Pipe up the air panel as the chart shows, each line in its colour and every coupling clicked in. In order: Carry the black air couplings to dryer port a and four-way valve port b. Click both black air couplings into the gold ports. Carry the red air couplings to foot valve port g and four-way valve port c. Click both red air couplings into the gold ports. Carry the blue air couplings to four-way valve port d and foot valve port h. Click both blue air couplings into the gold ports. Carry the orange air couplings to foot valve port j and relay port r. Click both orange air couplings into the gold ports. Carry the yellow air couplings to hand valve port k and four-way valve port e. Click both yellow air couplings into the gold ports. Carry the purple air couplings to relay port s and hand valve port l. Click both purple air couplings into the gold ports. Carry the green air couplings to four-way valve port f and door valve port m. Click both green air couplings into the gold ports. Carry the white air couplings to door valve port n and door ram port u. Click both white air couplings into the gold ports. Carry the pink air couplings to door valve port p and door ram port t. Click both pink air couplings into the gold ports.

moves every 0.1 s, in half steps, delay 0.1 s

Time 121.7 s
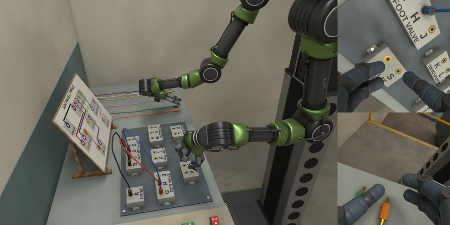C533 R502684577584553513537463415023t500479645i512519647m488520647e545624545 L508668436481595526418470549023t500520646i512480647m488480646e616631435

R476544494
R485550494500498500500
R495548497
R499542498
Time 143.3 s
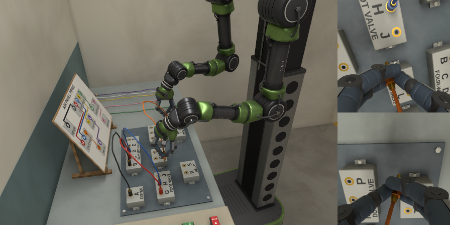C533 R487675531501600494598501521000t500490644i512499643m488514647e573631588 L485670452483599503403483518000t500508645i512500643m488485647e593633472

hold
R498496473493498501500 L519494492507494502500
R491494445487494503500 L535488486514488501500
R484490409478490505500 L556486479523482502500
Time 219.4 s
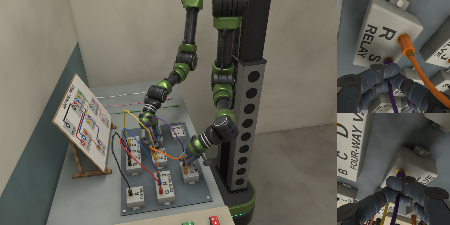C533 R471681477511586449580523556000t500498642i512499643m488508645e518629591 L506681451459586530417478449000t500502642i512500643m488489648e555631528

R497536503 L495530494
L493530495
R497536500 L492530496
R494534502 L492530494
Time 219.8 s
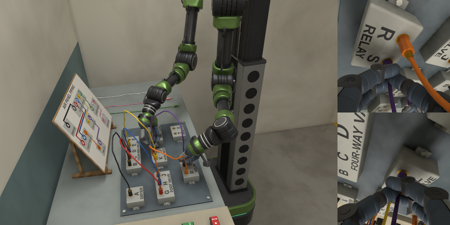C533 R471681477511585449580523555000t500498642i512498643m488506644e517629591 L506682451459586531417478449000t500502642i512500643m488489647e555631527

R494534505 L492530491
R495534509m500478489 L496528493
R499532511 L499528493
R501532510 L499528496
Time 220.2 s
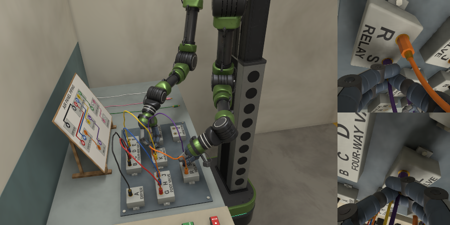C533 R471681477511585449580523555000t500498642i512498643m488506644e517629590 L506682451459586531417478449000t500502642i512500643m488488647e555631527

R504532507 L499528498
R501532507 L497528497
R498532507 L496528495
hold
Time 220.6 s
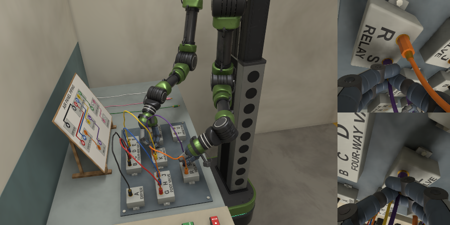C533 R471681477511585449580523555000t500498642i512498643m488506644e517629591 L506682451458585531417478449000t500502642i512500643m488489647e555631527

hold
hold
hold
hold
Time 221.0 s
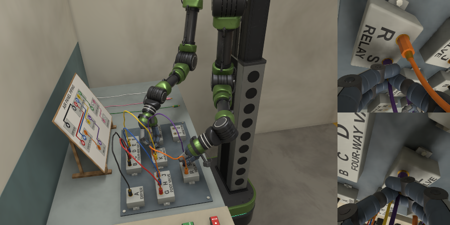C533 R471681477511585449580523555000t500498642i512498643m488506644e517629591 L506682451458585531417478449000t500502642i512500643m488489647e555631527

hold
R505516503 L499512498
R510500499 L501498504
R512496495 L501496504
R514494491
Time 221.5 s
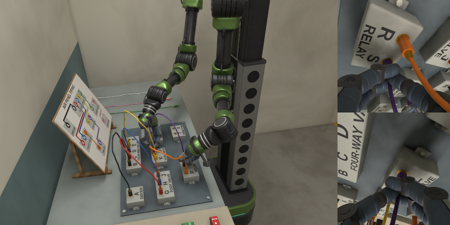C533 R471681477511586450580523556000t500498642i512498643m488506644e518629591 L506681451459586531417479449000t500502642i512500643m488488648e555631528

Rt500523485
R509498495
R504504502
R500510503i500485491 Lt500478485i500516491m500529485
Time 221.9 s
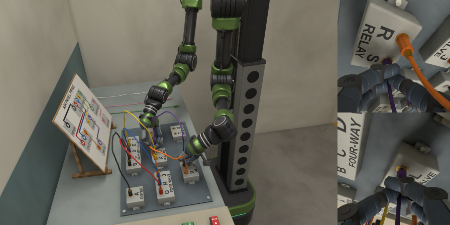C533 R472681476510587451580522556000t500499641i512497642m488505645e518629590 L506681451459586530417478449000t500501642i512499643m488488648e555631529

R499516506 Lt500477484
R499522506 Lt500476483i500518489m500530483
R499526508
R499530508
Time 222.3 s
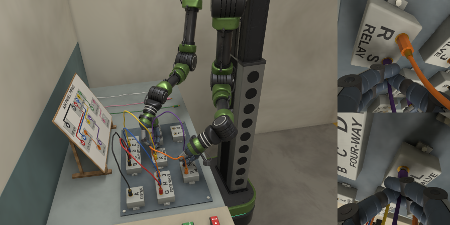C533 R472681475510586450580523556000t500500641i512497642m488503644e518629590 L506681451459586529417478449000t500501642i512499644m488488648e555630529

R501532507
hold
hold
R506528510
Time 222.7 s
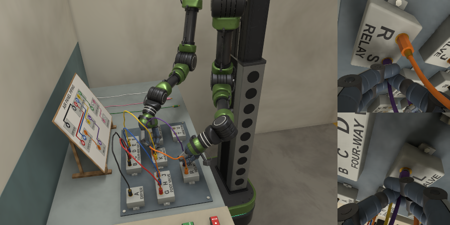C533 R471681475510586450580523556000t500500641i512496642m488503644e517628590 L506681451459587529417478449000t500501642i512499644m488488648e555630529

hold
R506526513
hold
hold
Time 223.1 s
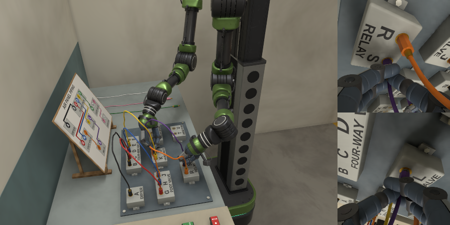C533 R471681475510586450580523556000t500500641i512496642m488503644e517628590 L506681451459586529417478449000t500501642i512499644m488488648e555631529

R506526510
hold
hold
hold
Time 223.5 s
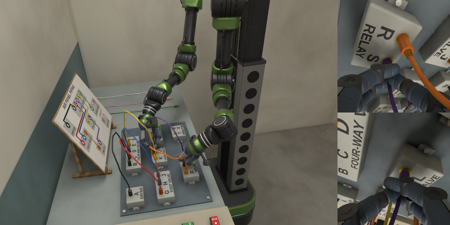C533 R471681475510586450580523556000t500500640i512496642m488503644e517629590 L506681451459586529417478449000t500501642i512499644m488488648e555631529

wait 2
R507512512
R509500514
R511496509
R508494504
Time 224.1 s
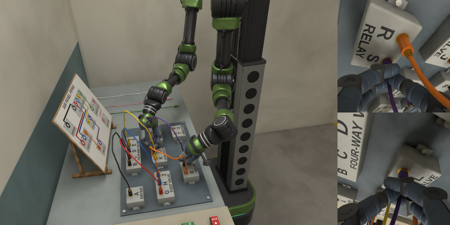C533 R472681476511586451580522556000t500500641i512497642m488503644e518629590 L506681451459586529417478449000t500501642i512499644m488488648e555631529

R507496499
hold
R504504502
R501510504
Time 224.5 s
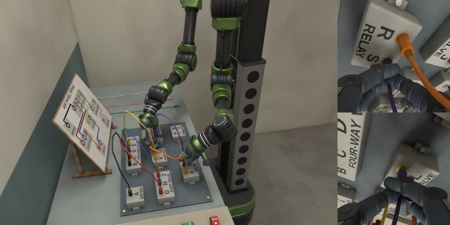C533 R472681476510587451580522556000t500500641i512497642m488503644e518629591 L506681451459586529417478449000t500501642i512499644m488488648e555631529

R501514507
R501520507
R499526508
R499530508
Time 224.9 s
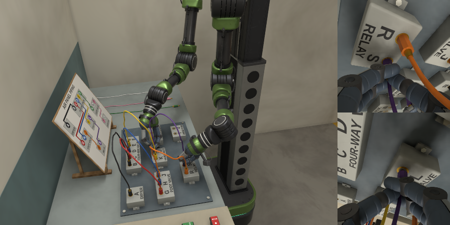C533 R472681476510586450580523556000t500500641i512497642m488503644e518629591 L506681451459586529417478449000t500501642i512499644m488488648e555630529

R501530507
R502530506
R504528507
R505526512
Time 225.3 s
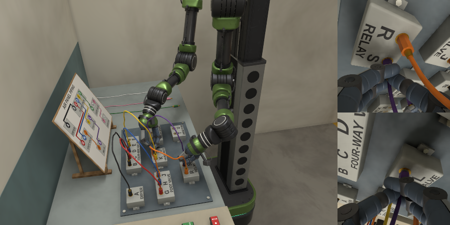C533 R471681475510586450580523556000t500501640i512496642m488502643e518629590 L506681451459586529417478449000t500501642i512499644m488488648e555630529

hold
hold
hold
hold
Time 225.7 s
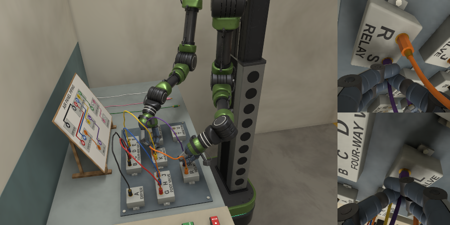C533 R471681476510586450580523556000t500501640i512497642m488502643e518629590 L506681451459586529417478449000t500501642i512499644m488488648e555631529

R505512506t500518489i500489493m500485492
R504500502t500504497i500501499m500496498
R503498500t500488504i500515504m500510502
R503498500t500482505i500519504m500515503
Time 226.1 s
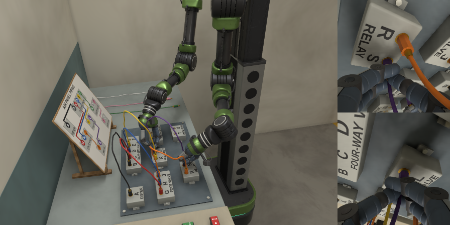C533 R471681476511586451580522556000t500500640i512498642m488503644e518629590 L506681451459586529417478449000t500501642i512499644m488488648e555631529

Rt500480505m500516503
R504500505t500486504i500517505m500514503
R509498514t500495501i500516505m500510502
R515496524i500518505
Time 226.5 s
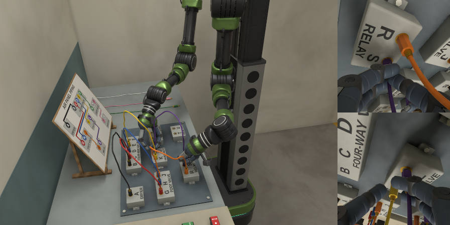C533 R471680475510587451580522556011t500482645i512505642m488516646e517629590 L506681451459586529417478449000t500501642i512499644m488488648e555631529

R515496524i500519506
Ri500520506
Ri500506502m500497500
R503498503i500496499m500495499
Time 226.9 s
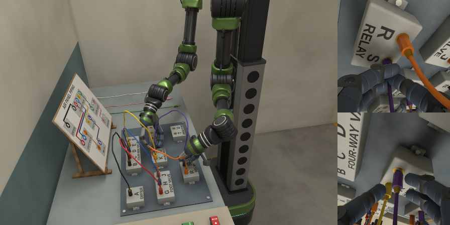C533 R473680478511587451580522556025t500481645i512524648m488523647e519630593 L506681451459586529417478449000t500501642i512499644m488488648e555631529

Ri500492498m500495499
hold
Rm500498500
hold
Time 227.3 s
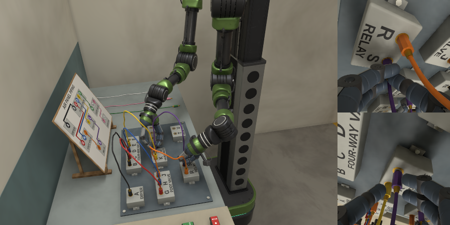C533 R473680478511587451580522556019t500481645i512518647m488518647e519630593 L506681451459586529417478449000t500501642i512499644m488488648e555631529

hold
Rt500505500i500495500m500495500
Rm500495500
Rt500505500i500495500m500494500
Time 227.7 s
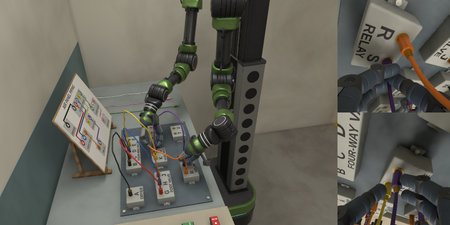C533 R473680478511587451580522556015t500483645i512516647m488515647e519630593 L506681451459586529417478449000t500501642i512499644m488488648e555631529

Rt500505500i500495500m500494500
Rt500505500i500495500m500494500
Rt500505500i500495500m500494500
Rt500505500i500494500m500494500
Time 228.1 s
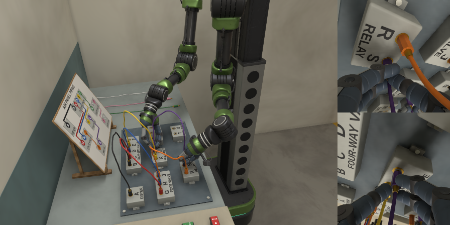C533 R473680478511587451580522556003t500489646i512510647m488509647e519630593 L506681451459586529417478449000t500501642i512499644m488488648e555631529

Rt500505498i500495498m500495498
Rt500519491i500484493m500485493
Rt500530481i500475486m500476486
Rt500532478i500472484m500473484
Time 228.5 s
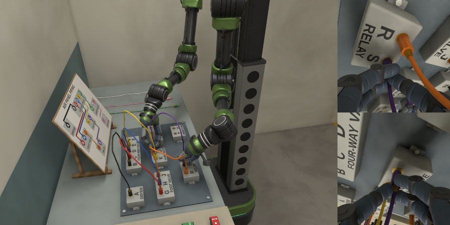C533 R473680478511587451580522556000t500491646i512509647m488507647e519630593 L506681451459586529417478449000t500501642i512499644m488488648e555631529

Rt500531479
Rt500529480
R497498500t500528481
R494500499t500527482
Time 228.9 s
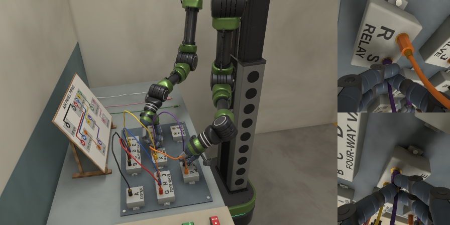C533 R473680478511587452580521556000t500495643i512509647m488508648e519630593 L506681451459586529417478449000t500501642i512499644m488488648e555631529

R490504498
R487510497
R486516496
R486522496
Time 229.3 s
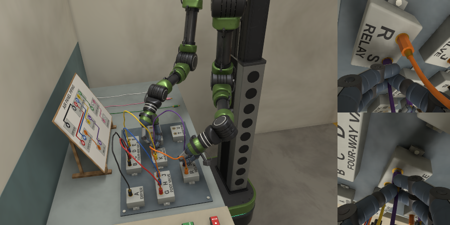C533 R472680478511586451580521556000t500499641i512501644m488510648e519629592 L506681451459586529417478449000t500501642i512499644m488488648e555631529

R491528502t500521486i500483490
R495532507
R496536508
R498540510
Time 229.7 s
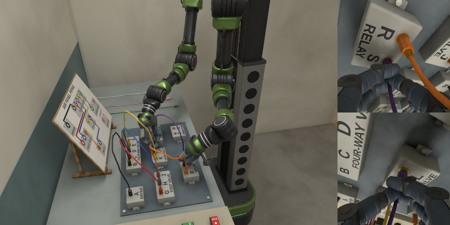C533 R471680476511585449580522556000t500501640i512499643m488510648e518629591 L506681451459586529417478449000t500501642i512499644m488488648e555630529

R498544510
R498546510
R498546507
R496544508
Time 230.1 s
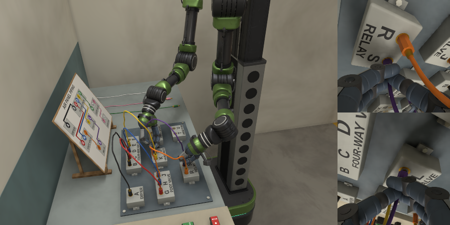C533 R471680476512585448580523555000t500501639i512499643m488510648e517629591 L506681451459586529417477449000t500501642i512499644m488488648e555630529

R493544511
R493544514
R496542517
R500542516
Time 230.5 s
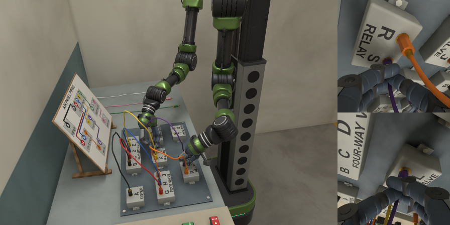C533 R471680476512585448580523556000t500501639i512499643m488510648e517629591 L506681451459586529417477449000t500501642i512499644m488489648e555631529

R502544514
R503544513
R500542513
R497542513
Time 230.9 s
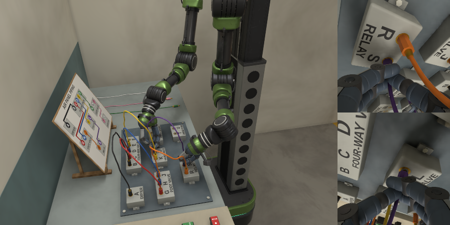C533 R471680476512585448580523555000t500501639i512499643m488510648e517629591 L506681451459586529417477449000t500501642i512499644m488488648e555631529

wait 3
R505524509
R511508507
R513504503
R513502497
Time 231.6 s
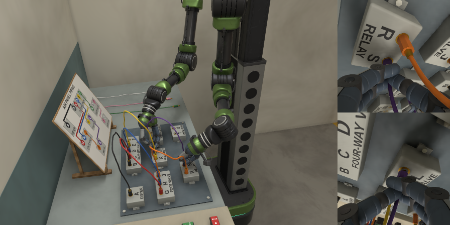C533 R471680476511585449580522556000t500501639i512499643m488510648e518629591 L506681451459586529417478449000t500501642i512499644m488488648e555631529

R512502495
R509504495
R506510498
R503516500
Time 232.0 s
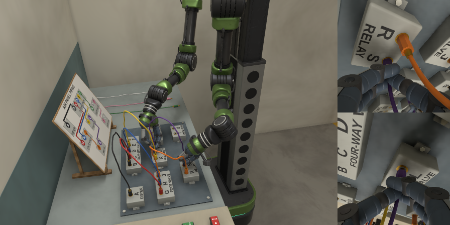C533 R472680476511586451580522556000t500501639i512499643m488510648e518629591 L506681451459587529417478449000t500501642i512499644m488488648e555631529

R501522502
R501526504
R501532504
R501534504
